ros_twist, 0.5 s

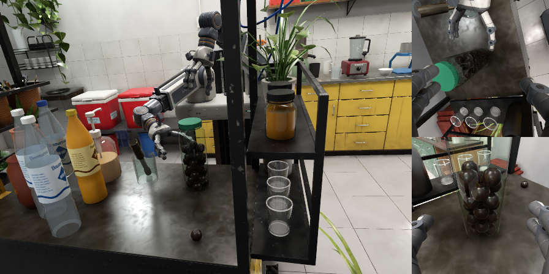R 580 -164 1017, 58 74 -34, 79 -61 1, 117, tips 0 -68 145, 12 66 147, -12 66 147. L 491 -81 1212, 35 -21 -92, -81 42 -40, 100, tips 0 59 145, 12 -58 146, -12 -58 146. Camera 1443 102 1404, -91 -17 -37, -14 99 -9

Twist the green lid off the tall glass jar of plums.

right_twist: {linear: {x: 0.082, y: 0.104, z: -0.061}, angular: {x: 0.00, y: 0.00, z: 0.00}}
right_gripper: {position: 0.104}
right_thumb: {thumb_x: 0.000, thumb_y: 0.007, thumb_z: 0.003}
right_index: {index_x: 0.000, index_y: -0.011, index_z: 0.002}
right_middle: {middle_x: 0.000, middle_y: -0.011, middle_z: 0.002}
left_twist: {linear: {x: -0.001, y: 0.001, z: 0.000}, angular: {x: 0.00, y: 0.00, z: 0.00}}
left_gripper: {position: 0.099}
left_thumb: {thumb_x: 0.000, thumb_y: 0.000, thumb_z: 0.000}
left_index: {index_x: 0.000, index_y: 0.000, index_z: 0.000}
left_middle: {middle_x: 0.000, middle_y: 0.000, middle_z: 0.000}
